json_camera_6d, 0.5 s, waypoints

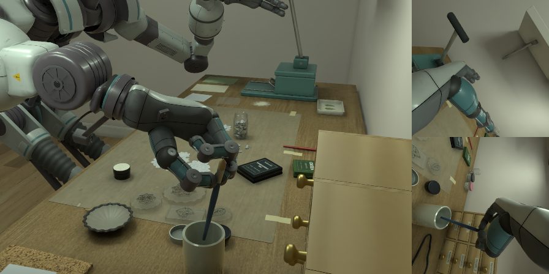R 21 63 512, 52 76 -39, 80 -28 53, 0, tips 24 46 133, 28 68 135, 9 55 81. L 199 -444 1251, 37 54 -76, -87 -7 -48, 119, tips 21 13 152, 30 -130 154, 6 -130 154. Camera 451, 0 -92 -39
{"right": {"position": [0.021, 0.063, 0.512], "rotation": [-0.299, 0.590, 0.750, 0.799, -0.276, 0.535], "gripper": 0.000, "thumb": [0.024, 0.046, 0.133], "index": [0.028, 0.068, 0.135], "middle": [0.009, 0.055, 0.081]}, "left": {"position": [0.199, -0.444, 1.251], "rotation": [0.312, -0.841, -0.441, -0.874, -0.071, -0.482], "gripper": 0.119, "thumb": [0.021, 0.013, 0.152], "index": [0.030, -0.130, 0.154], "middle": [0.006, -0.130, 0.154]}}

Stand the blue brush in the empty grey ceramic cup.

{"right": {"position": [0.008, 0.112, 0.550], "rotation": [-0.300, 0.589, 0.750, 0.798, -0.276, 0.535], "gripper": 0.000, "thumb": [0.025, 0.048, 0.133], "index": [0.029, 0.064, 0.133], "middle": [0.009, 0.055, 0.081]}, "left": {"position": [0.199, -0.443, 1.251], "rotation": [0.312, -0.841, -0.441, -0.873, -0.071, -0.482], "gripper": 0.119, "thumb": [0.021, 0.013, 0.152], "index": [0.030, -0.130, 0.154], "middle": [0.006, -0.130, 0.154]}}
